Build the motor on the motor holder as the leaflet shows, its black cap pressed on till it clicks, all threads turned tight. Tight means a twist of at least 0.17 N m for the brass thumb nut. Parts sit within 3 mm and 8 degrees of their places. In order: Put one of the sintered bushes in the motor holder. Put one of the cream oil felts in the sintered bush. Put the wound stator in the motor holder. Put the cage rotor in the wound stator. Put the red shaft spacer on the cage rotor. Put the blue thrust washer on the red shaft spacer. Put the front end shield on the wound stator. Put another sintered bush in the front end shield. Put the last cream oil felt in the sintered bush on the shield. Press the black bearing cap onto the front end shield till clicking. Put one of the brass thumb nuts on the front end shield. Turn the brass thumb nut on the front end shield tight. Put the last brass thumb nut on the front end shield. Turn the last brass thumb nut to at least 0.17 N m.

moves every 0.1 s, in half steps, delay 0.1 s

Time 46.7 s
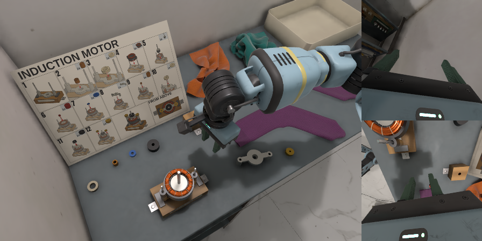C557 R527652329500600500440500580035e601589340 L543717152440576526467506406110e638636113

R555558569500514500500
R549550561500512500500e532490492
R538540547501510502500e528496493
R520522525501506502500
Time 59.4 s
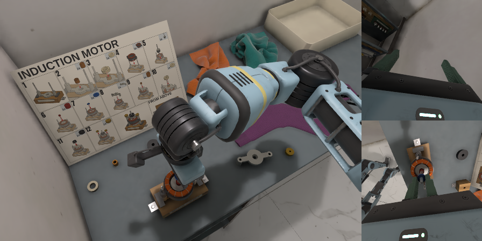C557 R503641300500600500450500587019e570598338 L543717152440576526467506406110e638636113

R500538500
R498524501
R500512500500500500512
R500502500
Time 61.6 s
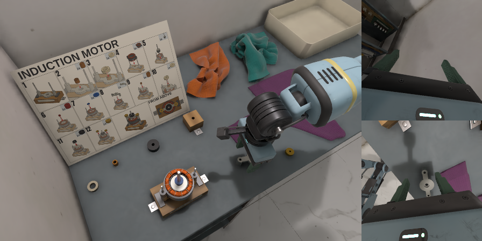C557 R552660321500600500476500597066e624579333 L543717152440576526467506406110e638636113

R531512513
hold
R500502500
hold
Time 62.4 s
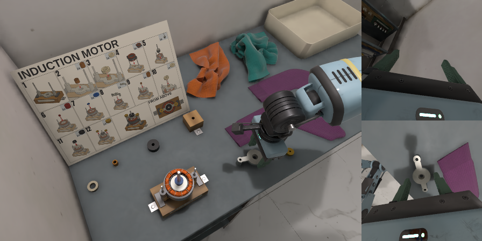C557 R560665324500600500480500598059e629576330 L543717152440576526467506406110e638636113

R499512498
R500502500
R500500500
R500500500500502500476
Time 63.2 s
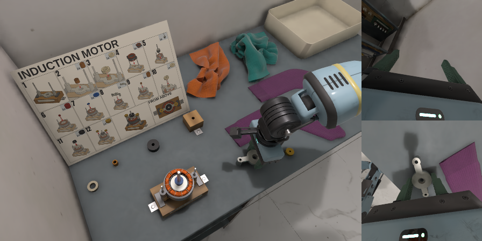C557 R559669324500600500481500598047e627577331 L543717152440576526467506406110e638636113

hold
R500468500500496500500
R499434498502494499500
R489412493502492499500e526494487
R476408486500490500500
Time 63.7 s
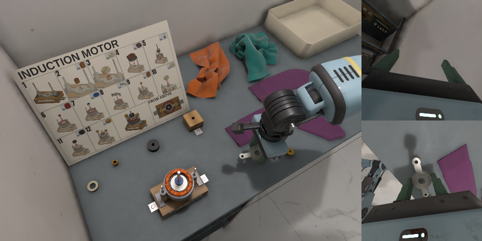C557 R558657324500600500477500597047e631575329 L543717152440576526467506406110e638636113

R452418475500488500500
R430436464500488500500
R419446457500488500500
R418448456500488500500
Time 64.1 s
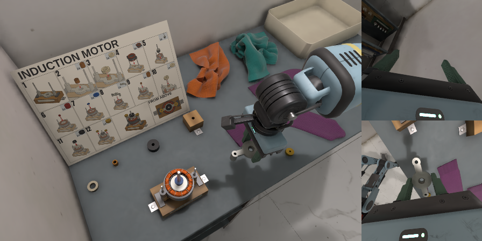C557 R547643318500600500470500595047e625578332 L543717152440576526467506406110e638636113

R417448457500488500500
R418450458500490500500
R418450456497490500500
R418450456500488500500
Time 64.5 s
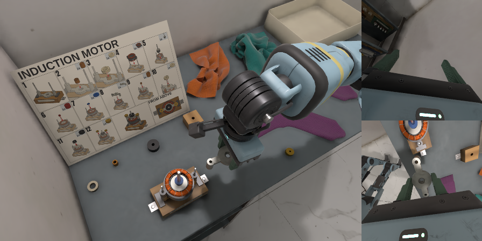C557 R529632308500600500462500592047e602587340 L543717152440576526467506406110e638636113

R416450457500486500500e374528496
R421458459500486500500
R442492470500488500500
R467528481501492502500
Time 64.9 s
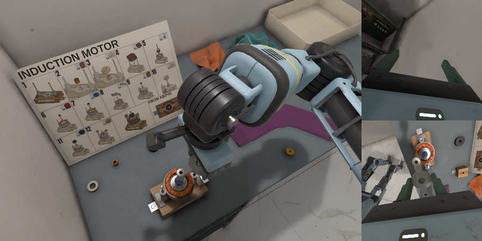C557 R512622299500600500453500588047e575593339 L543717152440576526467506406110e638636113

R487528493
R496510498
hold
hold
R479504509500502500500
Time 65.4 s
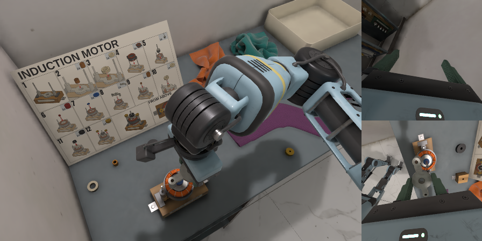C557 R509627298500600500451499587047e571596338 L543717152440576526467506406110e638636113

R458508515
R464522513499502498500
R482532507500502500500
R494534502
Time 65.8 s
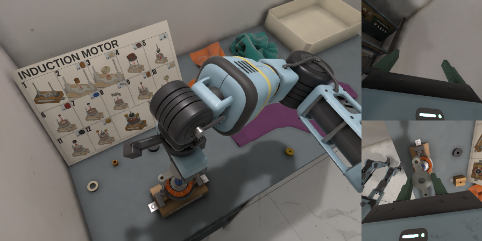C557 R503629300501600500452500588047e567597337 L543717152440576526467506406110e638636113

R498532501
R500524500
R500514500
R500510500
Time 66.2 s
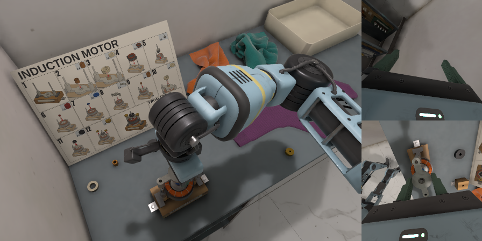C557 R502636300500600500452500588047e568599337 L543717152440576526467506406110e638636113

R500510500
hold
R500506500
hold
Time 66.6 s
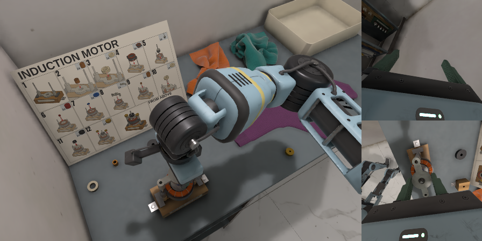C557 R503637300500600500452500588047e568600337 L543717152440576526467506406110e638636113

hold
R498520501
R498540501
R500548503
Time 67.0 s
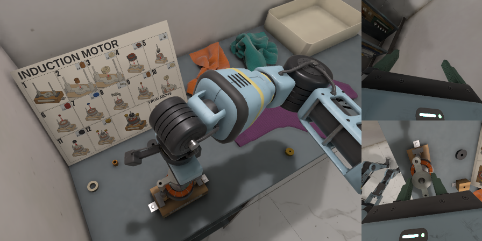C557 R502639300500600500452500588047e568600337 L543717152440576526467506406110e638636113

R500540503
R500530503
R498512501500500500510
hold
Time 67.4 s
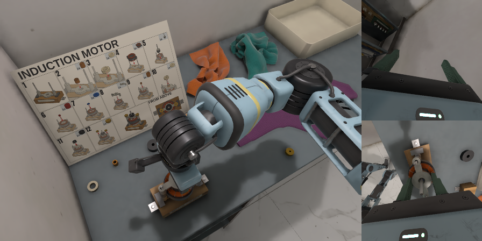C557 R503647300500600500452500588047e570602337 L543717152440576526467506406110e638636113

hold
hold
hold
hold
hold
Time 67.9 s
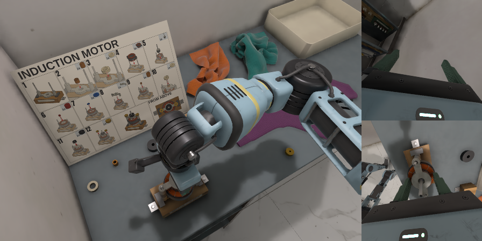C557 R502648300500600500452500588057e570602337 L543717152440576526467506406110e638636113

R500474500
R500444500
R500420500
R498414501500500500477
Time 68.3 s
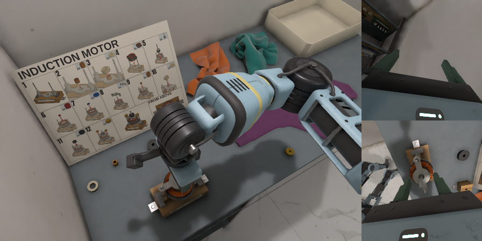C557 R502640300500600500452500588057e569601337 L543717152440576526467506406110e638636113

R482436509e475480494
R460472517e467490491
R440514525
R430544531
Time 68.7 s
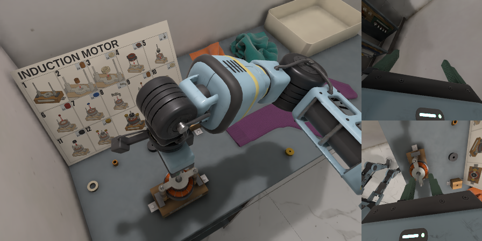C557 R496629303500600500452500588034e564597336 L543717152440576526467506406110e638636113

R425556535
R425558535
R424558533
R424558533
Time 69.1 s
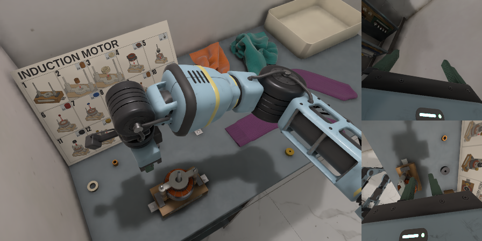C557 R481641310501600500452501588034e554602332 L543717152440576526467506406110e638636113

R424560533
R422560534
R424558533
R428558532
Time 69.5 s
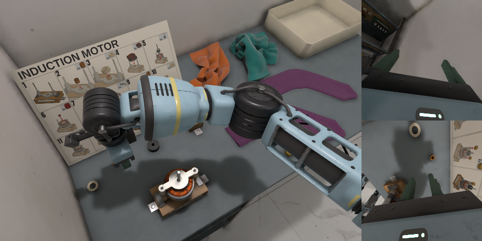C557 R465653317501600500452501588034e543605324 L543717152440576526467506406110e638636113

R448556524
R468550515
R486532508
hold
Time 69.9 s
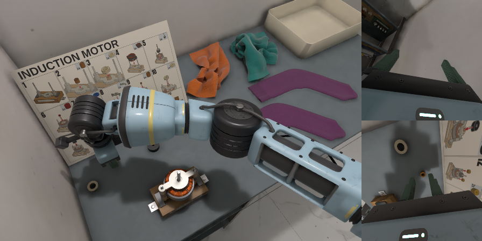C557 R455664321501600500452500588034e532608314 L543717152440576526467506406110e638636113

hold
hold
R500514500498500501493
R501526502
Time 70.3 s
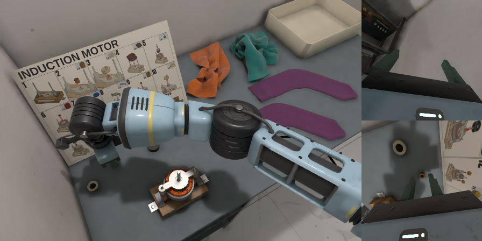C557 R455665321500600500452500588034e532608314 L543717152440576526467506406110e638636113

R501530502
R501526502
R500518500
hold
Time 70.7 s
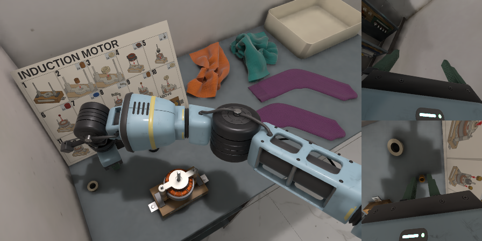C557 R455671322500600500452500588027e532611313 L543717152440576526467506406110e638636113

R500502500
R500500500500500500480
R500500500
hold
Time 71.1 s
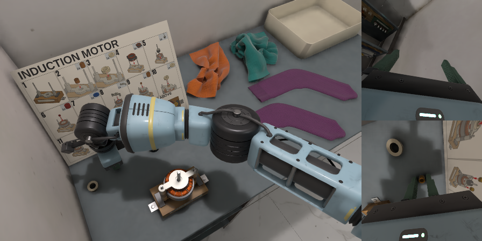C557 R455671322500600500452500588017e532611313 L543717152440576526467506406110e638636113

hold
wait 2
R513476494
R527454489
R546440484
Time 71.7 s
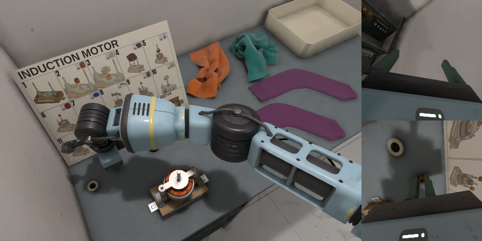C557 R456669321500600500452500588015e533611315 L543717152440576526467506406110e638636113

R562438475
R571436474
R573436472
R571436474500500497500
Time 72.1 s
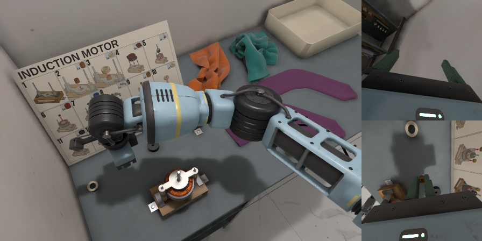C557 R468656316499600500452499588015e545607325 L543717152440576526467506406110e638636113

R570436472
R570436472
R570438472
R571436474
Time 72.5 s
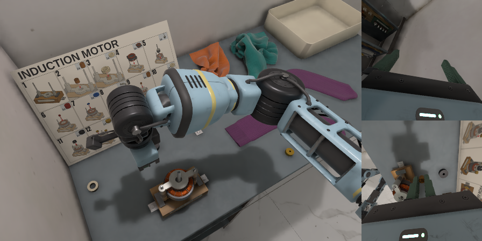C557 R483642311499600501452499588015e556603332 L543717152440576526467506406110e638636113

R568436473
R570436472e539470517
R568448473
R549484481
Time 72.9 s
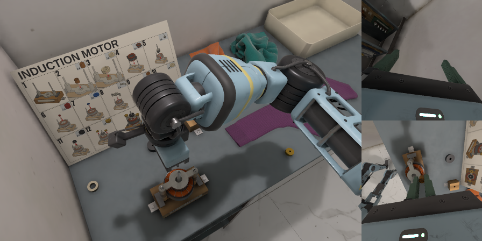C557 R500627304499600501452499588015e567596337 L543717152440576526467506406110e638636113

R528520487
R511524494
hold
R500500500
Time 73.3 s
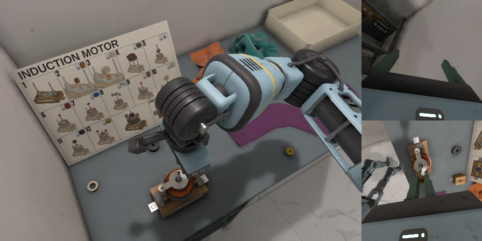C557 R505629302500600500452500588015e570597338 L543717152440576526467506406110e638636113

hold
R497500500
R488504494
R480506488
R484508490
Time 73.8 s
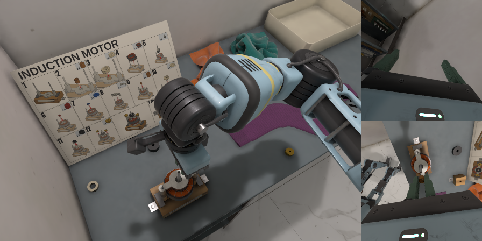C557 R504629301500600500452500588015e569597338 L543717152440576526467506406110e638636113

R495508497
R500510500
R500512500
hold
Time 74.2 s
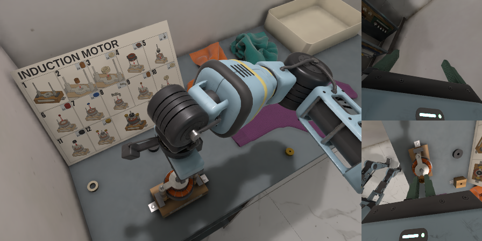C557 R502631300500600500452500588015e567598337 L543717152440576526467506406110e638636113

hold
hold
R500520500
R500540500
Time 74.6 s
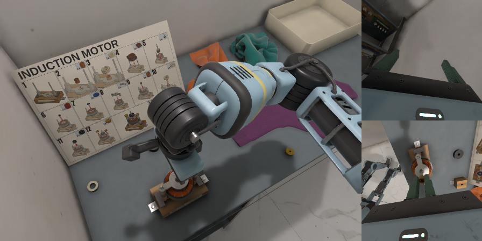C557 R502632300500600500452500588015e567598337 L543717152440576526467506406110e638636113

R498546501
R498540501
R498528501
R500516500
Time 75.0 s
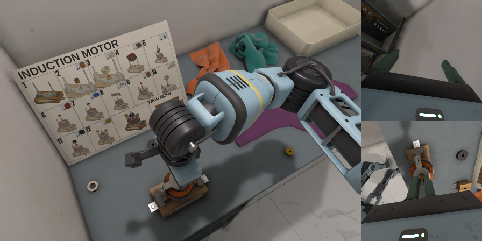C557 R502641300500600500452500588015e568601337 L543717152440576526467506406110e638636113

R500510500
R500510500
R501508502
hold
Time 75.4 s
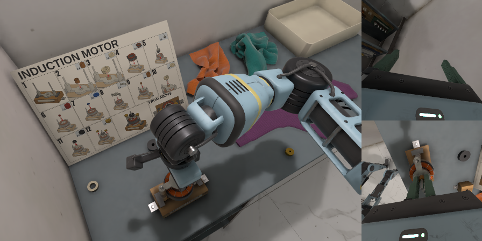C557 R502643300500600500452500588015e569601337 L543717152440576526467506406110e638636113

hold
R501506502
R501504504
hold
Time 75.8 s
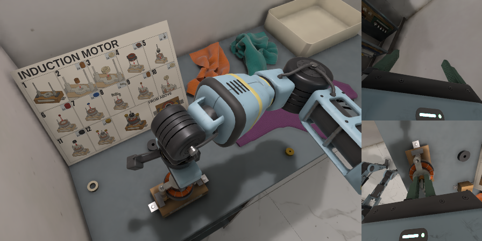C557 R502643300499600500452500588015e569601337 L543717152440576526467506406110e638636113

R498504501
R497504500
R496504498
R497504497
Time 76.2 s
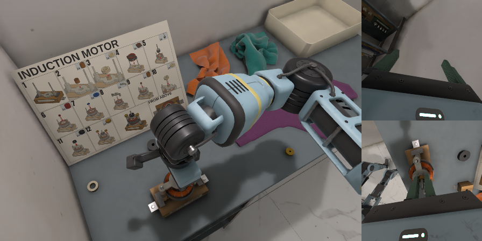C557 R502643300500600500452500588015e569601337 L543717152440576526467506406110e638636113

R499504496
R502504496
R504504499
R504502502
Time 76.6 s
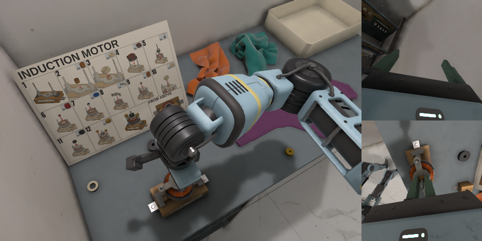C557 R502643300500600500452500588015e569601337 L543717152440576526467506406110e638636113

R503498503
R500498503
R498500504
R498500501
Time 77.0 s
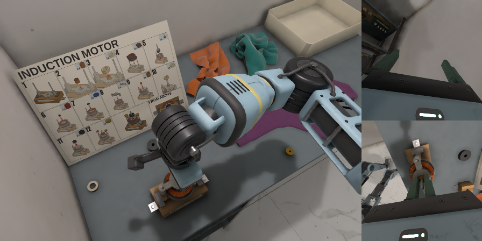C557 R503643300500600500452500588015e569601337 L543717152440576526467506406110e638636113

R497500500
R497504500
hold
R500504500
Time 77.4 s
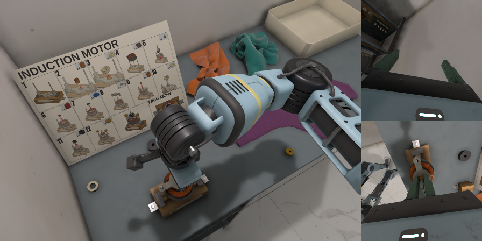C557 R502644300500600500452500588015e569601337 L543717152440576526467506406110e638636113

hold
hold
R500500500500500500510
hold
hold
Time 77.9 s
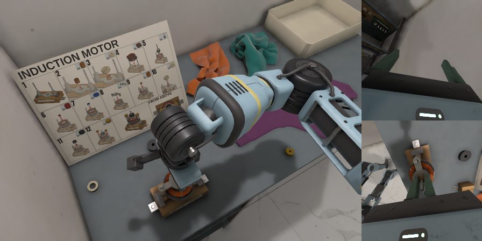C557 R502644300500600500452500588017e569602337 L543717152440576526467506406110e638636113

hold
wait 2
Re501490502
Re503480503
Re503476503
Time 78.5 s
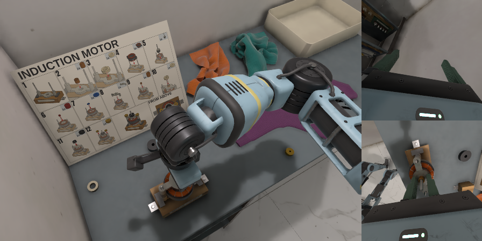C557 R502644300500600500452500588025e569601337 L543717152440576526467506406110e638636113

Re503476503
Re503472503
hold
R500500500e501478502
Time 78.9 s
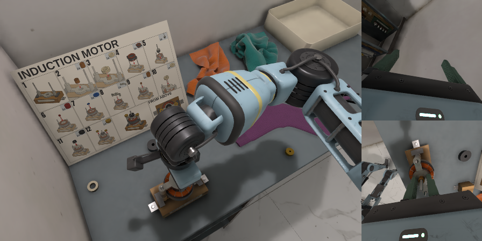C557 R502644300500600500452500588025e570595338 L543717152440576526467506406110e638636113

Re501474502
Re500474500
hold
hold
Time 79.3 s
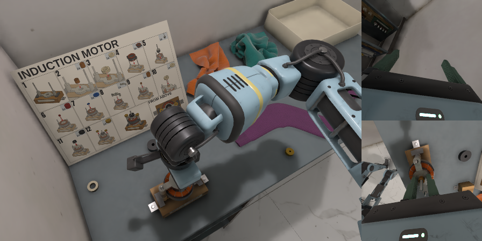C557 R502644300500600500452500588025e570591338 L543717152440576526467506406110e638636113

hold
hold
R499470498
R499440498500502500523
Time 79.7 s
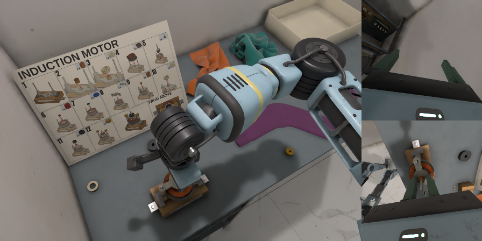C557 R502644300500600500452500588025e570590338 L543717152440576526467506406110e638636113

R492432499500514500500e490478498
R483444501499528498500e482474494
R468478502500550497500
R456514502500566497500
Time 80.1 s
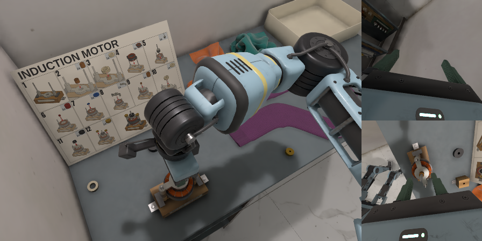C557 R499630300500600500466500594048e566585337 L543716152440575526466505406110e638636113

R450534505499574496500
R450532504499576496500
R451530503499576496500
R450530502499576496500
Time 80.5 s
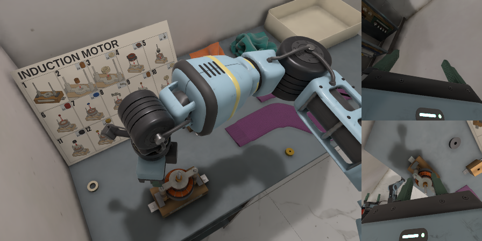C557 R490636301503600499513501599048e559587334 L543717152440576526467506406110e638636113

R448530503499576498500
R450532502499576498500e465504482
R450532502497576497500
R448530503497576497500
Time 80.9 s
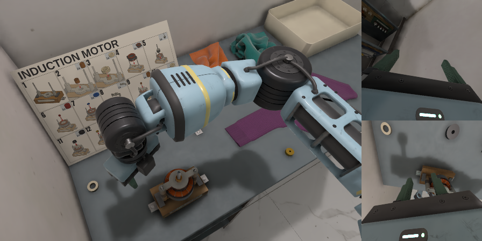C557 R478644301504600496570500571048e548589329 L543717152440576526467506406110e638636113

R448530503496574498500
R450530502497574500500
R448530503497576500500
R448530503497576500500
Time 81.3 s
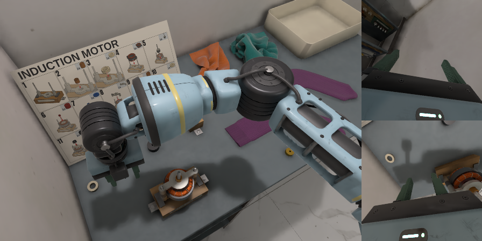C557 R468650302502600492596500530048e542591325 L543717152440576526467506406110e638636113

R448530503497576500500
R448530503497576500500
R447530504496576501500e466508471
R447530504497574503500
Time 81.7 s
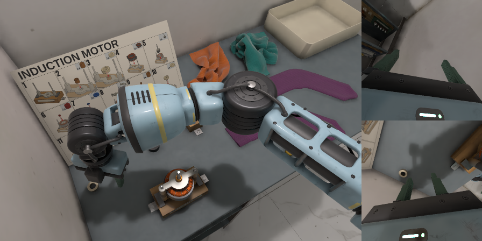C557 R456657302497599490594500466048e533595318 L543717152440576526467506406110e638636113

R447530504497576503500
R448530503497574503500
R456526502498564501500
R467518504498548501500
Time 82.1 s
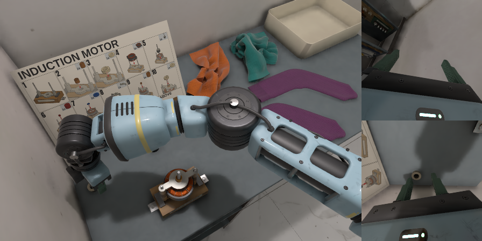C557 R445664303490599492562500422048e526598310 L543717152440576526467506406110e638636113

R483512504498526501500
hold
R500500500501502502500
hold
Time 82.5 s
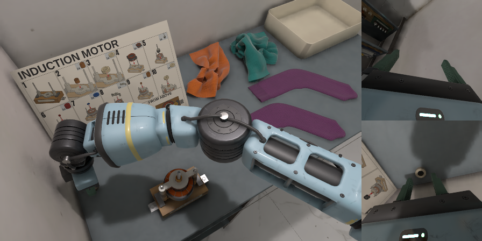C557 R441666304488599493548499412048e525599308 L543717152440576526467506406110e638636113

hold
R498522501500498500493
R498540504
R498536504
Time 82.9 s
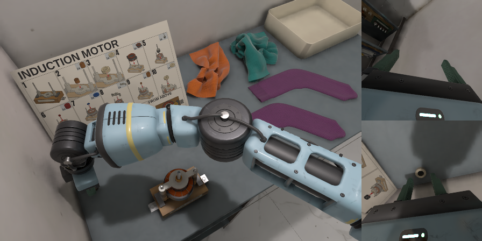C557 R441667304488599493548500412041e524600308 L543717152440576526467506406110e638636113

R498514501
R499502498
hold
hold
